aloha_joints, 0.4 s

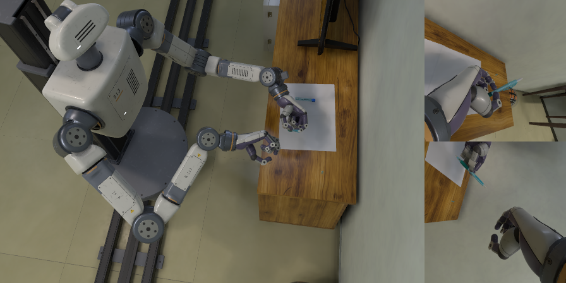R joints 51 25 -60 113 -2 -67 -11, 632 -39 669, 84 -35 -41, 43 89 13, 4, tips 17 33 106, 18 61 108, 6 43 74, -10 40 66, -21 39 60. L joints 22 19 -9 85 67 -51 50, 651 131 540, 14 -97 -22, -92 -21 32, 0, tips 18 -35 106, 19 -55 108, 6 -45 62, -10 -43 56, -22 -42 51. Torso joints 331. Base. Camera 757 -555 1856, -25 39 -89, 93 34 -12
[0.385, 0.330, -0.157, 1.492, 1.171, -0.894, 0.870, 0.00, 0.018, -0.035, 0.106, 0.019, -0.055, 0.108, 0.006, -0.045, 0.062, -0.010, -0.043, 0.056, -0.022, -0.042, 0.051, 0.891, 0.431, -1.046, 1.969, -0.035, -1.167, -0.188, 0.04, 0.017, 0.033, 0.106, 0.018, 0.061, 0.108, 0.006, 0.043, 0.074, -0.010, 0.040, 0.066, -0.021, 0.039, 0.060, 0.331, 0.000, 0.000, 0.000]

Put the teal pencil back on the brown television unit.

[0.376, 0.326, -0.194, 1.643, 0.719, -0.999, 1.311, 0.00, 0.019, -0.041, 0.103, 0.020, -0.050, 0.105, 0.006, -0.045, 0.062, -0.011, -0.043, 0.055, -0.021, -0.041, 0.052, 0.823, 0.683, -0.981, 2.155, 0.046, -1.112, -0.173, 0.04, 0.017, 0.033, 0.106, 0.017, 0.061, 0.108, 0.006, 0.043, 0.074, -0.010, 0.040, 0.066, -0.021, 0.039, 0.060, 0.333, 0.000, 0.000, 0.000]
